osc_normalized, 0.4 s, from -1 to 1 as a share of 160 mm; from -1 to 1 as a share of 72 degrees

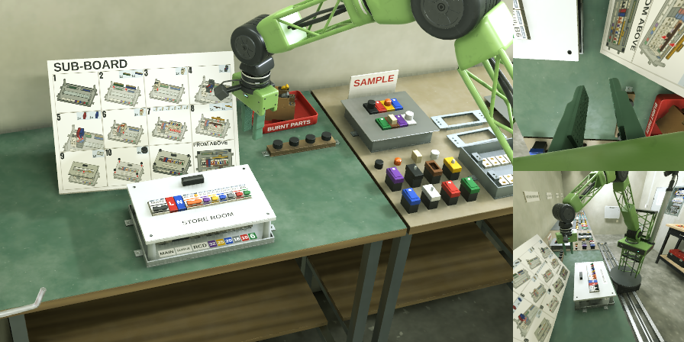R 932 -48 131, 0 1 -100, 93 -36 0, 30. Base. Camera 176 1213 1165, 40 -68 -61, -84 -54 5

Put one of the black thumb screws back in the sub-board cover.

[-0.147, -0.579, -0.054, -0.005, -0.002, 0.106, 0.42, 0.000, 0.000, 0.000]
